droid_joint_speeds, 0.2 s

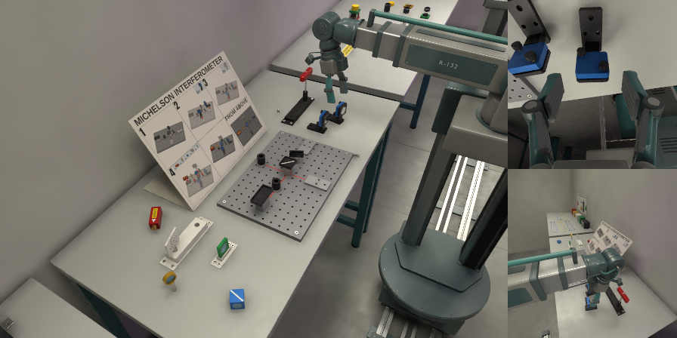R joints 92 93 44 44 3 -109 10, 44 -485 103, 5 27 -96, -98 19 0, 62. Torso joints 685. Base. Camera 1103 -125 800, -60 -41 -68, -52 85 -6

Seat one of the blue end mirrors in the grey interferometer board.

[0.00, 0.00, 0.000, 0.000, 0.00, 0.00, 0.00, 0.35, 0.000, 0.000, 0.000, 0.00]
